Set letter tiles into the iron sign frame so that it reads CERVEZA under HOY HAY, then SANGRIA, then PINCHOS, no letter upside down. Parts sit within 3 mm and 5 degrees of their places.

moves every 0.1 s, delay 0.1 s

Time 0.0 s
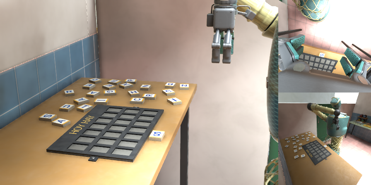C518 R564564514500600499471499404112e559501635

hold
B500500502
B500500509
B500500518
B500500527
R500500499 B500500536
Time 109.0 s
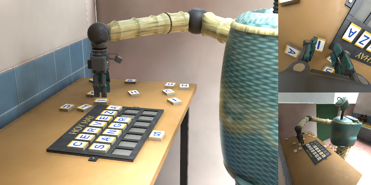C518 R463617604500600499487499401052e567556664

R498506505
R499503501
hold
hold
R500503500
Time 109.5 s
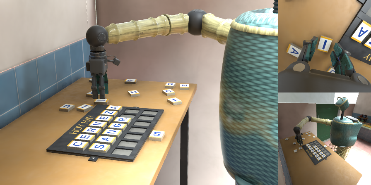C518 R461620607500600500488500401052e567558664

R500508500
R500511500
R500512500e500510501
R500508500
R500505500500500500481
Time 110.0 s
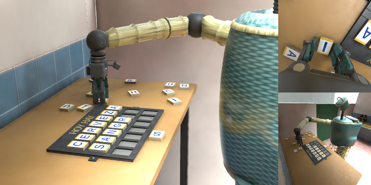C518 R461625607500600500488500401052e567560664

hold
hold
hold
R500499500
R500495500
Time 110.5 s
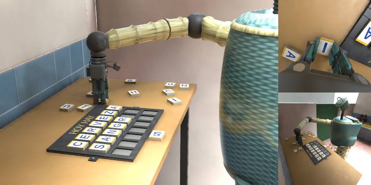C518 R461625607500600500488500401039e567561664

R500490499
R501483497
R504479494
R509479486500501500500
R516482476500503500500
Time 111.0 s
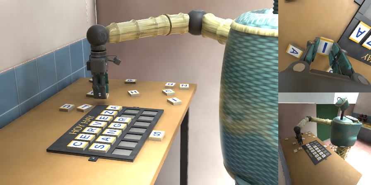C518 R463617604500600500487500401039e568556664

R523489463500504500500
R529495454500505500500e498495498
R532500449500505499500e495498497
R533502448499505499500e492498495
R531505451499505499500e490500494
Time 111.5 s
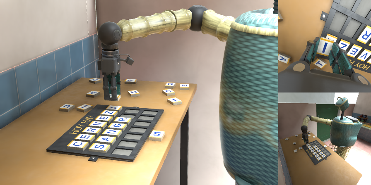C518 R477614583499600501479501402039e567553663

R528508456499505499500
R522511466499504499500
R515511476
R508508486500501500500
R504506494500501500500
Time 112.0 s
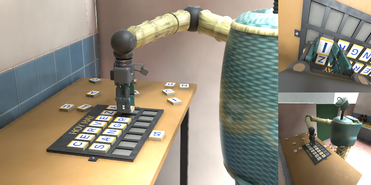C518 R489618564500600500473500404039e562553660

R501503498
hold
hold
R500503499
R500506499
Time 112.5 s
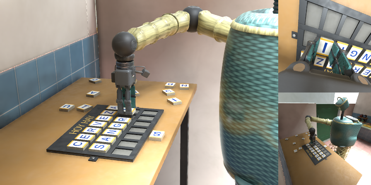C518 R489619564500600500472500404039e561553659

R500508500
R500507500
R500506500
R500504499
R500502499
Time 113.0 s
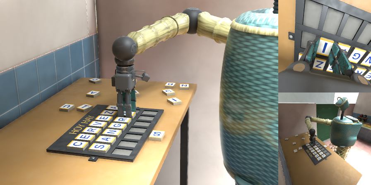C518 R489623563500600500472500404039e561555659

hold
R500500500
hold
R500500500500500500510
R500500500500500500504
hold
R500496499
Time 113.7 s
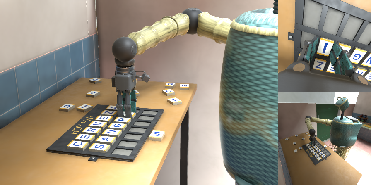C518 R489624564500600500472500404043e561555660

R500492500
R499486502
R497482505e504495502
R491482514500501500500
R485485525500502500523
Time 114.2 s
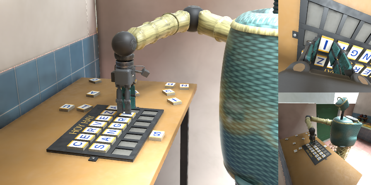C518 R488617565500600500472500404043e563553660

R479490537500503500500
R474495547500503500500
R471499552500503500500e512505508
R469500555500504500500e510507507
R468500555501504501500e507506505
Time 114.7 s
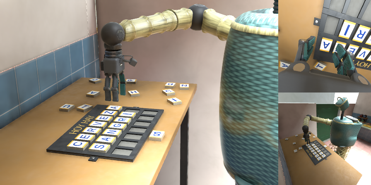C518 R475614589501600499467500406066e569553664

R468499555501504501500e504504503
R469500555501504501500e501503501
R469501555501503501500e497504499
R471505551501503500500
R474508545501503500500
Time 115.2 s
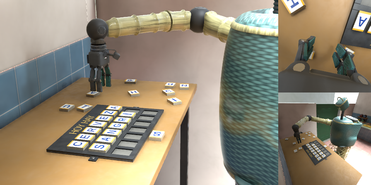C518 R460614616500600499461500408066e570555665

R480510535501503501500
R486510524
R492509513
R495506505
R498503501
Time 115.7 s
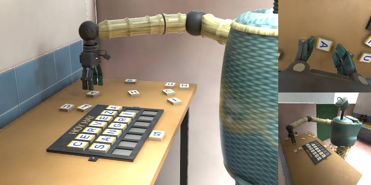C518 R450619633500600499458500409066e566558663

hold
hold
hold
R500504500
R500509500500501500500
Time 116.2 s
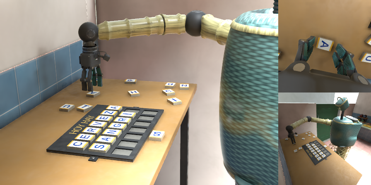C518 R450620633500600500458500409066e566559663

R500513500
R500513500
R500509499
R500505499500500500482
hold
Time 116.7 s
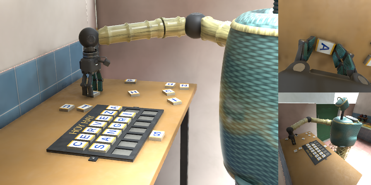C518 R450625633500600500457500410066e566561664

hold
hold
hold
R500495500
R500490499
R502483498500501500500
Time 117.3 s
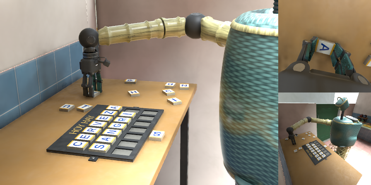C518 R450625633500600500457500410054e566560663

R504478495500503500500e504491501
R509477488500508500500e505492502
R516482479500514500500
R523489469500522500500
R529495461500527499500
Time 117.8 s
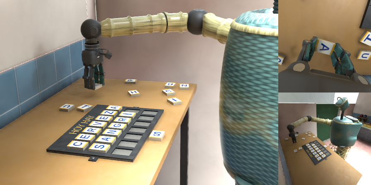C518 R454615628499600500446500416054e569556665

R533499457499530499500
R534500455499532500500
R535500454499533500500e508495503
R535500454499532499500e506494502
R535501454499532499500e503493500
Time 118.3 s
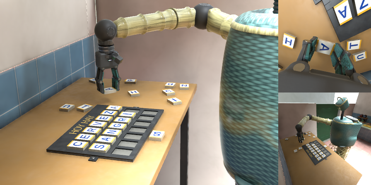C518 R471614605499600501409499458054e575551667

R534502455499532499500e501492499
R532505458499530499500e498494498
R528508463499526499500e496495497
R522511471499520500500e496497497
R516511479500515500500e496500498
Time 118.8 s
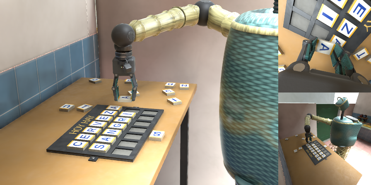C518 R490617581500600500401500516054e574547666

R509508488500509499500e496503499
R504506494
R501503498499501500500
hold
hold
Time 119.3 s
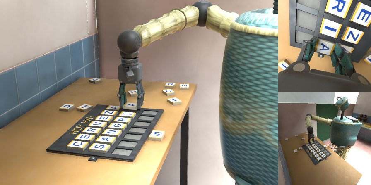C518 R493620577500600500404500528054e573548666

hold
R499503500
R499506500
R499507500
R499507500
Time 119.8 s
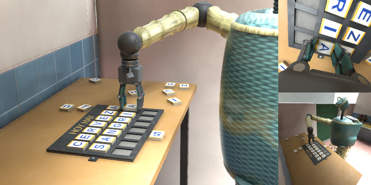C518 R493622577500600500404500528054e573549666

R500506500
R500505500
hold
hold
hold
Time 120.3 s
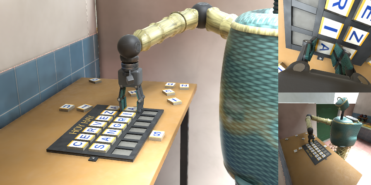C518 R493624577500600500404500528054e573550666

R500500499500500500510
R500500499500500500504
R500498500
R500494500
R500488501
